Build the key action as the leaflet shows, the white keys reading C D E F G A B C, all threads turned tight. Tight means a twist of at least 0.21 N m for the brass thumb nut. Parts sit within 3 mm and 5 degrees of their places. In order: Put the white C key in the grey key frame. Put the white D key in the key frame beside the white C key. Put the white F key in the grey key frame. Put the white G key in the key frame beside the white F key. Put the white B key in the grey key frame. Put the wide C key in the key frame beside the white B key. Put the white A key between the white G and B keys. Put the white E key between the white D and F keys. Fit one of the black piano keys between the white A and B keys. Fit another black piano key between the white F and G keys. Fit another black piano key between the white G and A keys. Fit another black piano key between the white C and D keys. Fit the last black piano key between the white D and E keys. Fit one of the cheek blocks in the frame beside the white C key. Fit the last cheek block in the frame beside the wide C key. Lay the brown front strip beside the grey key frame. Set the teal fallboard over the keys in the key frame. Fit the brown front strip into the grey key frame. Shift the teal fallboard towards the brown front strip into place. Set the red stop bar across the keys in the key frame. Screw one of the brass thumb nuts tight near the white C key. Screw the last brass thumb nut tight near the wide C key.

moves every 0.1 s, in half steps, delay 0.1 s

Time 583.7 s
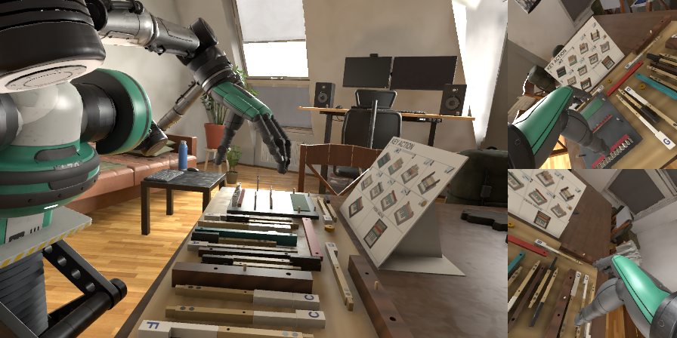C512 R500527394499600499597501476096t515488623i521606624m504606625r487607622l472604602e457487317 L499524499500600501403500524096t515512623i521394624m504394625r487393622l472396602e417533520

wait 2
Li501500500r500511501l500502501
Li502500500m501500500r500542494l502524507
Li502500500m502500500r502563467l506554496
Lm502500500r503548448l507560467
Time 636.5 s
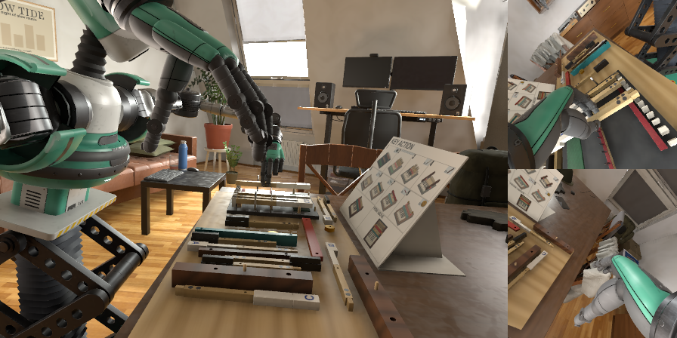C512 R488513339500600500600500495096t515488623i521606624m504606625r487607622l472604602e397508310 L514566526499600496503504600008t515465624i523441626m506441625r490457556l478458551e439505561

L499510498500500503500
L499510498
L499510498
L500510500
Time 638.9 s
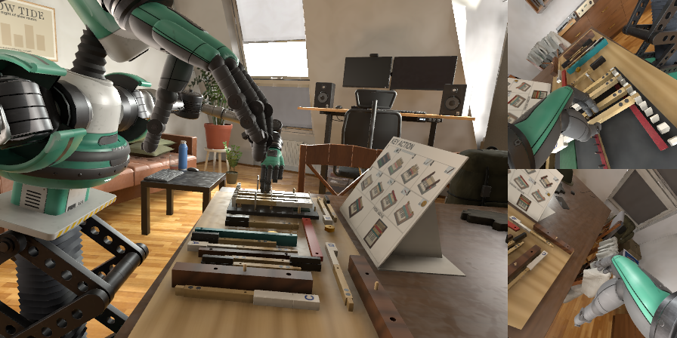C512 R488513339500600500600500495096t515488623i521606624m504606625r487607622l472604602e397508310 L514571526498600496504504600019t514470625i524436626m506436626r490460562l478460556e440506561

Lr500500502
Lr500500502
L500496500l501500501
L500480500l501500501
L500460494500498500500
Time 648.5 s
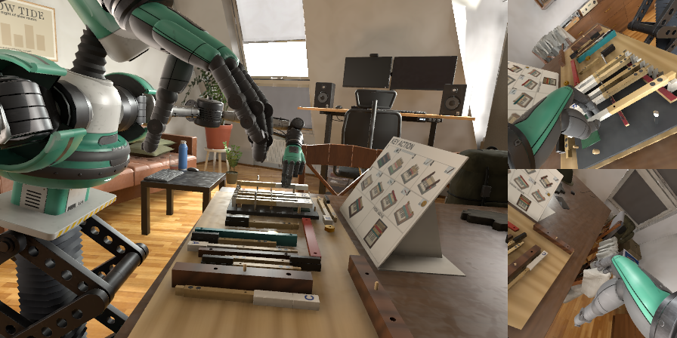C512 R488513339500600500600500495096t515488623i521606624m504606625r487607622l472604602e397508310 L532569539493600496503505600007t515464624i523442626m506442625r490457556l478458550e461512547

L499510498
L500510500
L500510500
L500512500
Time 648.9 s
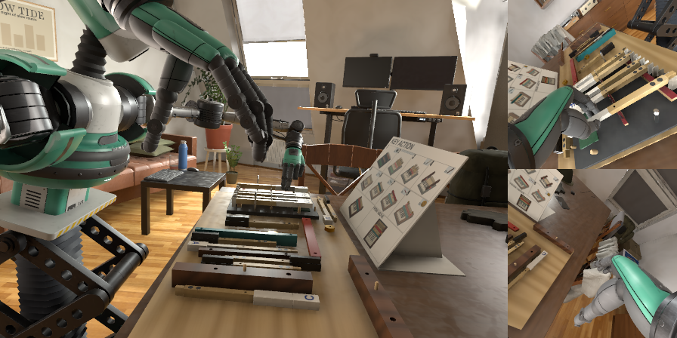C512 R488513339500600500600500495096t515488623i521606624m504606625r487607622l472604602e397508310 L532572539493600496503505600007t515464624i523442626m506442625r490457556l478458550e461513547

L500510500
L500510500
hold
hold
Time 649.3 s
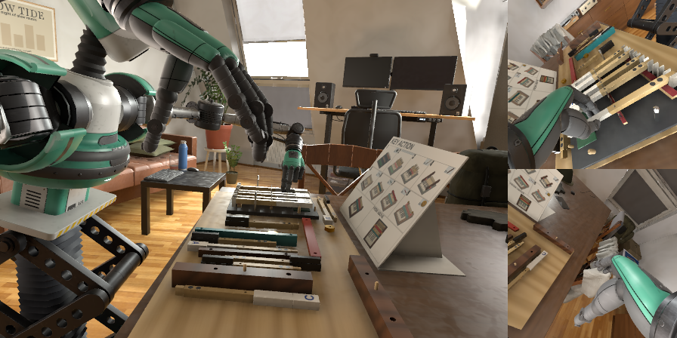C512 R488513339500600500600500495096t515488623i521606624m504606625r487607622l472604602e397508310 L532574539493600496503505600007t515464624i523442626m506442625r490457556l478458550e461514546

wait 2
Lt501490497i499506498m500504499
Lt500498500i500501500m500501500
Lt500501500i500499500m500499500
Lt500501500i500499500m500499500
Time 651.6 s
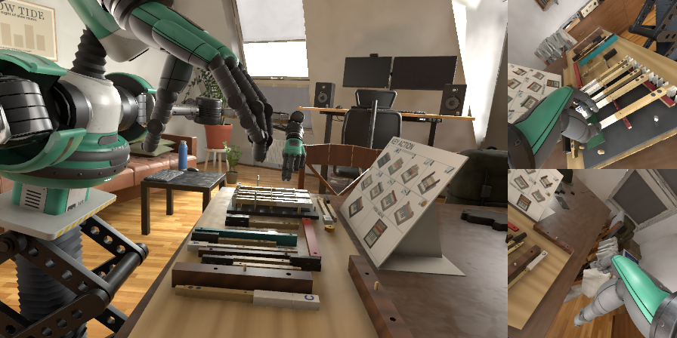C512 R488513339500600500600500495096t515488623i521606624m504606625r487607622l472604602e397508311 L532561539494600495503505600020t515471624i524435626m506436625r490460566l479461560e460510548

hold
hold
L500500500
hold
hold
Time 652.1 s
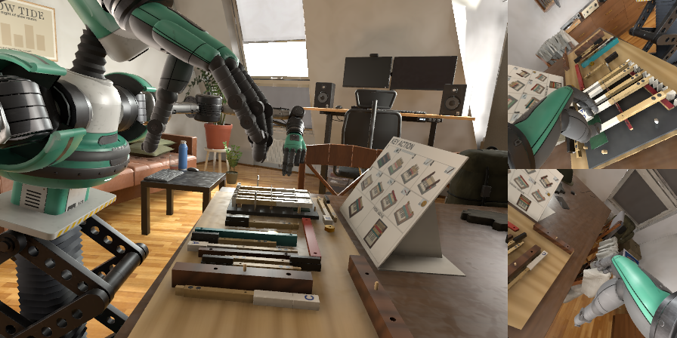C512 R488513339500600500600500495096t515488623i521606624m504606625r487607622l472604602e397508311 L532558539493600495503505600020t515471624i524435626m506436625r490460566l478461560e460508548

B500498508
B500495525
B500491543
B500489553
B500488553
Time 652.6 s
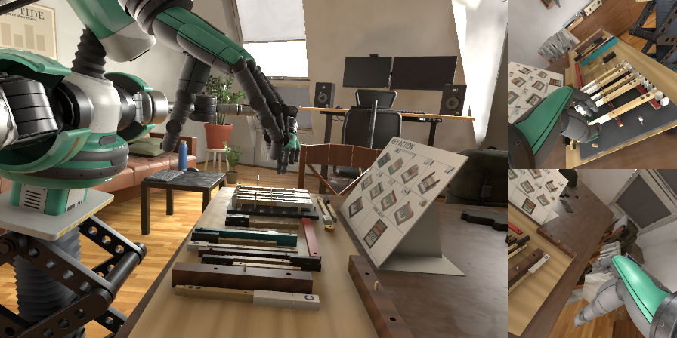C512 R494513344500600500600500501096t515488623i521606624m504606625r487607622l472604602e405508310 L526558546494600495497505600020t515471624i524435626m506436625r490460566l478461560e453508550

B500491543
B500495524
hold
hold
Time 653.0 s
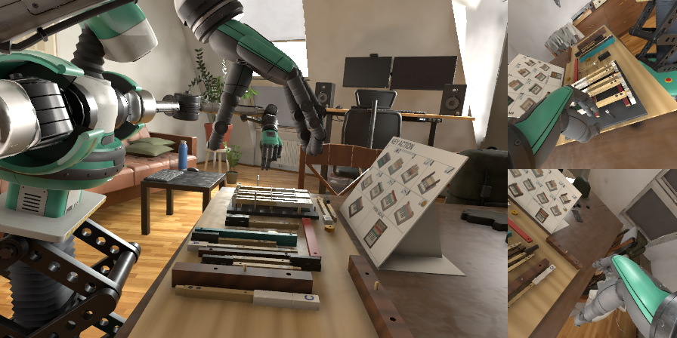C512 R504513353500600500599500513096t515488623i521606624m504606625r487607622l472604602e420508309 L512558557494600494486505599020t515471624i524435626m506436625r490460566l478461560e440508553

hold
hold
hold
hold
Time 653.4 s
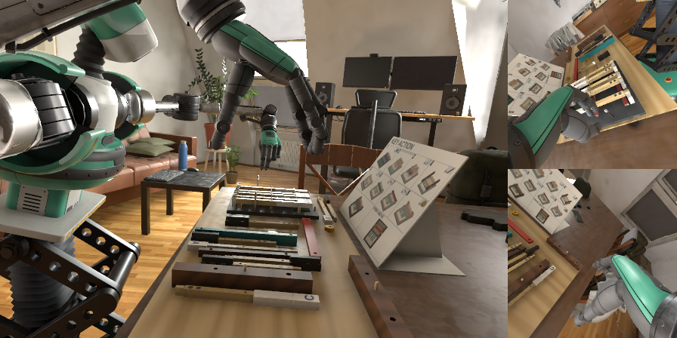C512 R504513353500600500599500513096t515488623i521606624m504606625r487607622l472604602e420508309 L512558557494600494485505599020t515471624i524435626m506436625r490460566l478461560e440508553

hold
L497500481
L494500457
L491498420502502499500
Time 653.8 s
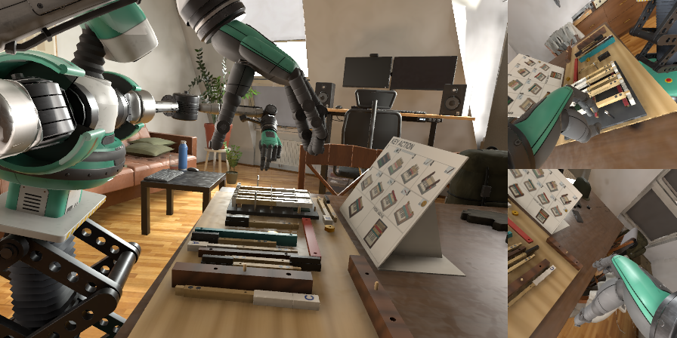C512 R504513353500600500599500513096t515488623i521606624m504606625r487607622l472604602e420508309 L512559555494600494486505599020t515471624i524435626m506436625r490460566l478461560e439508554

L489498390502504499500
L485498367502506499500e466492516
L484500360502504499500e484490509
L485498356502504499500
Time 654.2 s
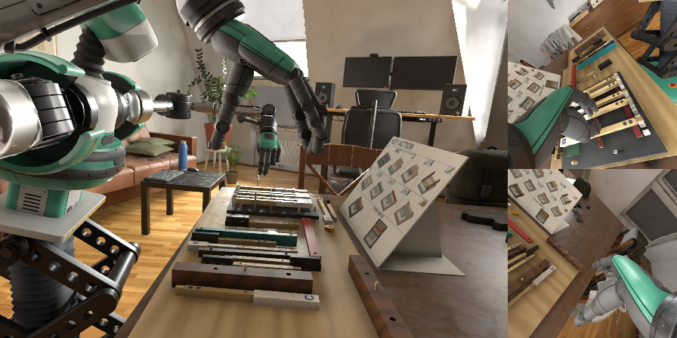C512 R504513353500600500599500513096t515488623i521606624m504606625r487607622l472604602e420508309 L510558533495600497489503599020t515471624i524435626m506436625r490460566l478461560e432507557

L484498354502504499500
L484500354502504499500
L484500354502504499500e531490484
L485500356502504499500e543488476
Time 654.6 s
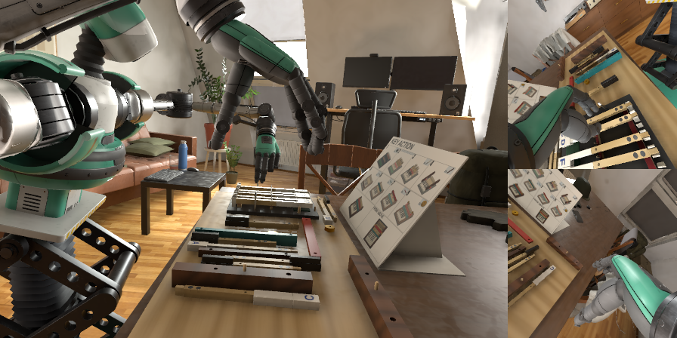C512 R504513353500600500599500513096t515488623i521606624m504606625r487607622l472604602e420508309 L508558504496600499491501600020t515471624i524435626m506436625r490460566l478461560e433506557

L485498356502504499500e552488468
L485498356503504497500e558488460
L485498356503504497500e561484452
L485500356502504499500e566482442
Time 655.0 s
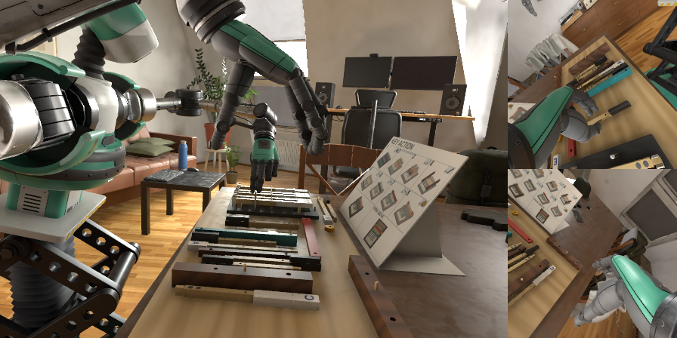C512 R504513353500600500599500513096t515488623i521606624m504606625r487607622l472604602e420508309 L505558475496600502494498600020t515471624i524435626m506436625r490460566l478461560e443504551

L485500356502504499500e568482432
L485502356503506497500e569484421
L488498356e565482411
L487500355502504496500e562482401
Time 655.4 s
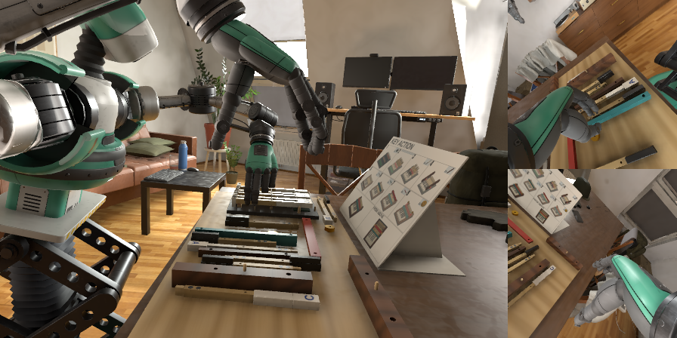C512 R505513353500600500599500513096t515488623i521606624m504606625r487607622l472604602e420508309 L503558446497600504498496600020t515471624i524435626m506436625r490460566l478461560e456500538

L485500356502504496500e557484392
L488500356503504497500e549490386
L488500356502504499500e539490378
L488498356502504496500e530494370
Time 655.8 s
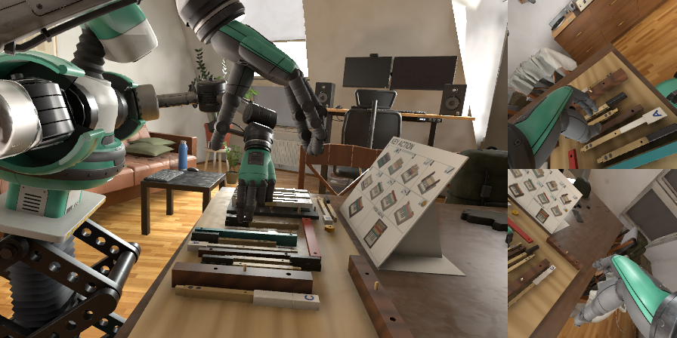C512 R504513353500600500599500513096t515488623i521606624m504606625r487607622l472604602e420508309 L501558418498600506501494600020t515471624i524435626m506436625r490460566l478461560e468497516

L487502357502504496500e520504365
L489514366502504496500e513534375
L489532382500504497500e505562390
L494554415e500580421
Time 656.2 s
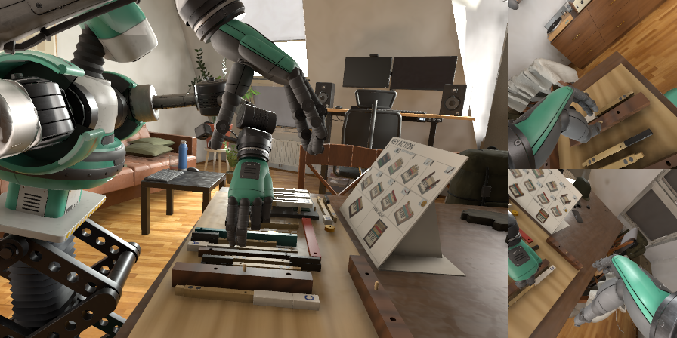C512 R504513353500600500599500513096t515488623i521606624m504606625r487607622l472604602e420508309 L498560390500600508504492600020t515471624i524435626m506436625r490460566l478461560e473499491

L498564446e495578449
L500562476e495568476
L499544490500500497500e495552491
L502524499
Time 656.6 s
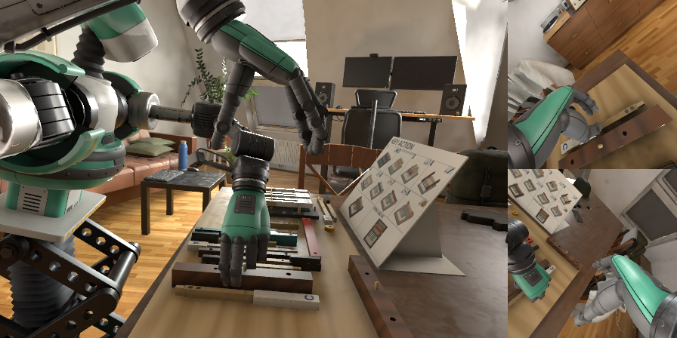C512 R504513353500600500599500513096t515488623i521606624m504606625r487607622l472604602e420508309 L498572380500600508504492600020t515471624i524435626m506436625r490460566l478461560e472514478

hold
hold
hold
L500512500
L499524498499502498500
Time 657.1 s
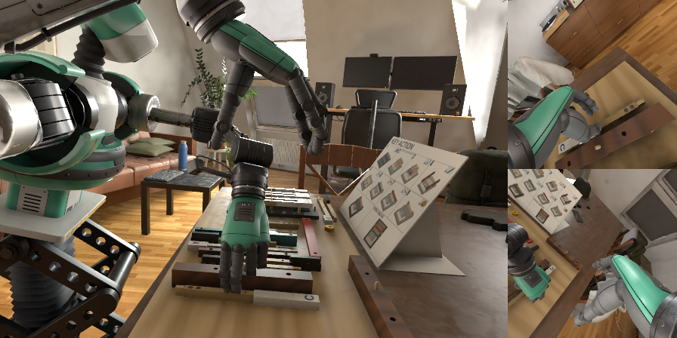C512 R504513353500600500599500513096t515488623i521606624m504606625r487607622l472604602e420508309 L498574380501600508504492600020t515471624i524435626m506436625r490460566l478461560e472517478

L499528498
L499520498e496520498
L499510493e495520491
L498502486e494516484
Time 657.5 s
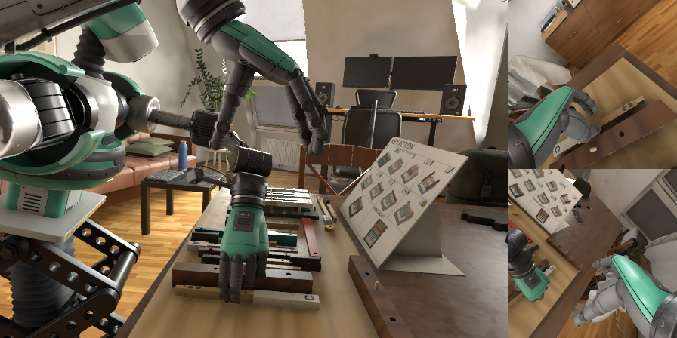C512 R504513353500600500599500513096t515488623i521606624m504606625r487607622l472604602e420508309 L498579380501600508505492600020t515471624i524435626m506436625r490460566l478461560e471520478

L497502481
L498502480t501499500
L498500480t501498500
L498498483
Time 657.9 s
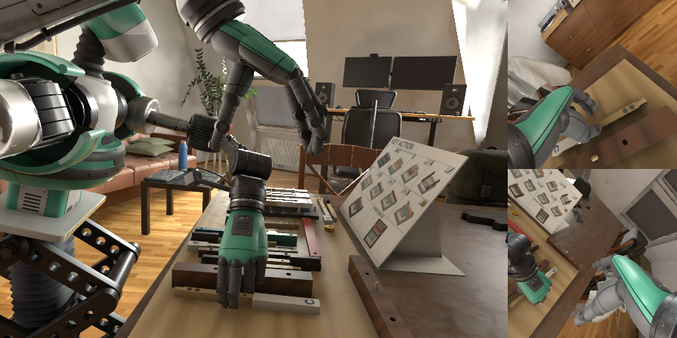C512 R504513353500600500599500513096t515488623i521606624m504606625r487607622l472604602e420508309 L497579377501600508505492600022t515473625i524435626m506436625r490460566l478461560e470522474

L499490490
L500482500496500501500t501498500
L502478514487500501500t500499500
L501482526482500500500
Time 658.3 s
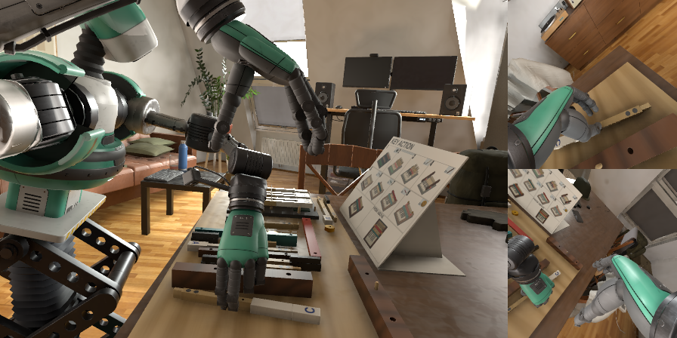C512 R504513353500600500599500513096t515488623i521606624m504606625r487607622l472604602e420508309 L497577375501600507505493600020t515470624i524435626m506436625r490460566l478461560e470522472

L501490526482500500500t500501500e509510556
L502494520486500502500e506504543
L501496510491500502500e504500523
hold
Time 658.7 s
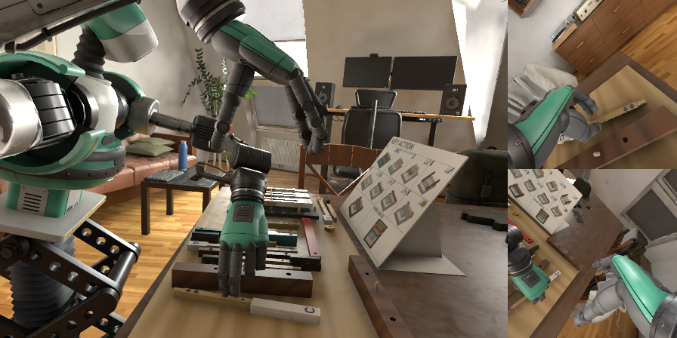C512 R504513353500600500599500513096t515488623i521606624m504606625r487607622l472604602e420508309 L498575379501600496505504600020t515471624i524435626m506436625r490460566l478461560e472523482

hold
hold
hold
L497504500500508500500t500499500i500501500
L497510500501518502500
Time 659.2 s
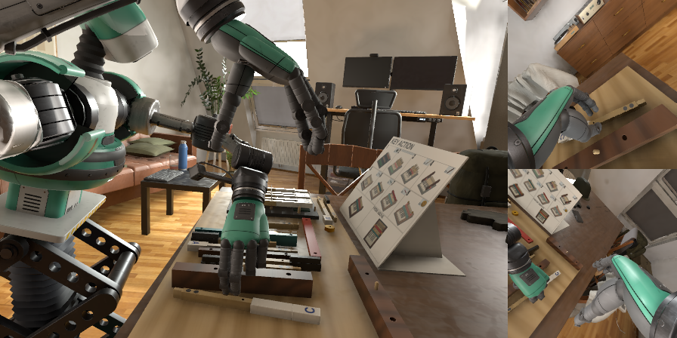C512 R504513353500600500599500513096t515488623i521606624m504606625r487607622l472604602e420508309 L498575379500600494505506600020t515471624i524435626m506436625r490460566l478461560e472523484

L499516498501520502500
L499520498500514500500
L499524498
L500524500500502500500
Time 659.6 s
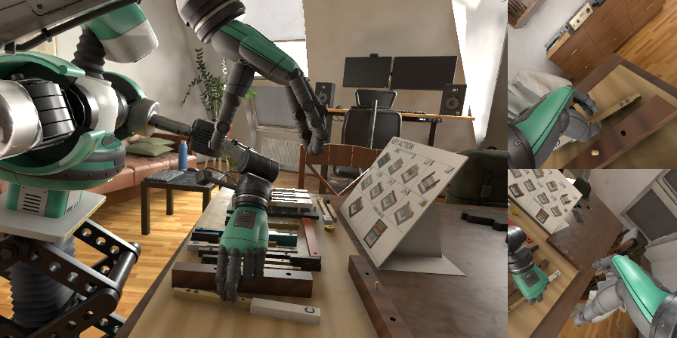C512 R504513353500600500599500513096t515488623i521606624m504606625r487607622l472604602e420508309 L497578379499600495517506598019t515470624i524436626m506436625r490460566l478461560e471526481

L500516500
hold
hold
hold
Lt500495500i500506500m500505500
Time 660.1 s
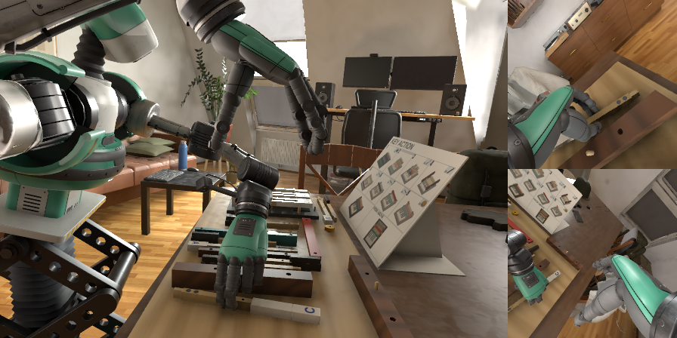C512 R504513353500600500599500513096t515488623i521606624m504606625r487607622l472604602e420508309 L497581379499600495517505598019t515470624i524436626m506436625r490460566l478461560e470528480

hold
Lt500495500i500506500m500505500
Li500506500m500505500
Lt500498499i500502499m500501499
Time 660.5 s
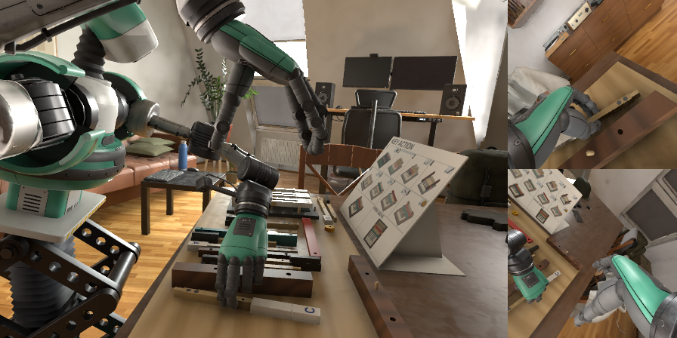C512 R504513353500600500599500513096t515488623i521606624m504606625r487607622l472604602e420508309 L497581379499600495517506598010t515466625i524441626m506441626r490460566l478461560e470528480

Lt500493498i499503498m500502499r500500499l500500499
Lt501489496i499504498m500502498r500500497l501500497
Lt501490497
L500488500m499504498r500500497l501499497
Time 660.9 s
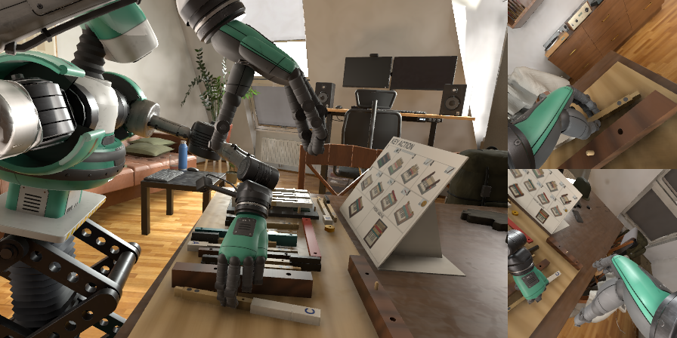C512 R504513353500600500599500513096t515488623i521606624m504606625r487607622l472604602e420508309 L497581379499600495517505598009t515465624i524442626m507441625r490460564l479461558e470528480

L500470500i499506498r500500497l501499497
L500438503r500500497
L498406507r500500497l500500498e511450512
L502396530e515432535
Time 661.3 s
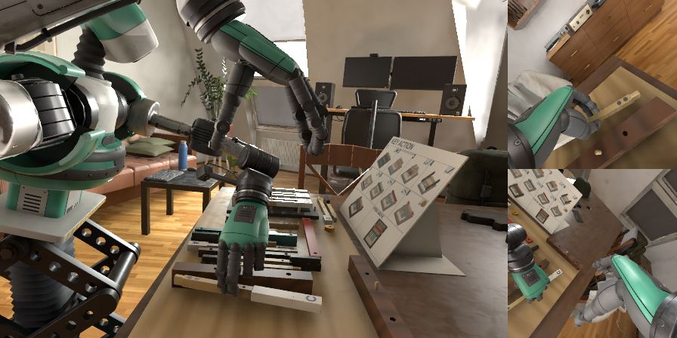C512 R504513353500600500599500513096t515488623i521606624m504606625r487607622l472604602e420508309 L497573379499600494517506598008t515465624i524442626m506441625r490460560l479460554e471526481

L507414568r500499497l500500498e514438568
L511446607501498502500e506474601
L517474632501496502500e495500619
L517494644501496502500r500499499l500499499e483510626
